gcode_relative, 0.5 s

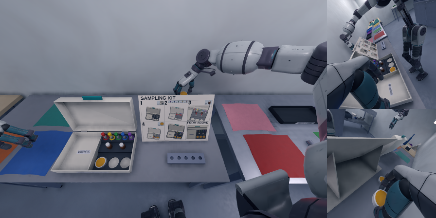R 658 -297 152, 1 -2 -100, -6 100 -2, 48, tips 21 22 153, 30 91 154, 6 91 154. L 434 501 255, 0 0 -100, 6 100 0, 58, tips 21 -19 154, 30 -97 155, 6 -97 155. Base. Head -14 50. Camera 130 -19 673, 62 -15 -77, -24 -97 0

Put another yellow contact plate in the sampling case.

T1 G91 G1 X-0.1 Y0.7 Z92.8 A0.0 B0.0 C0.0 S33.3
T2 G91 G1 X0.0 Y0.0 Z0.0 A0.0 B0.0 C0.0 S58.2
